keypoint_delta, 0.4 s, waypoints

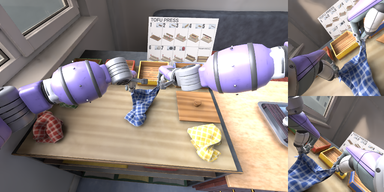R 77 419 429, -15 96 22, -22 -25 94, 0, tips 11 52 122, 21 47 124, 3 53 128, -13 47 122. L -57 444 414, -1 100 2, -9 1 -100, 0, tips 14 -43 124, 22 -50 126, 5 -43 123, -12 -47 122. Base. Head 0 50. Camera 540, 0 77 64, 100 0 0

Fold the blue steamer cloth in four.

R508447488491500494493501495t509535478i496476487m503481489 L479442488523499510523497509t507460475i495527485m501508495r500499500 E500500
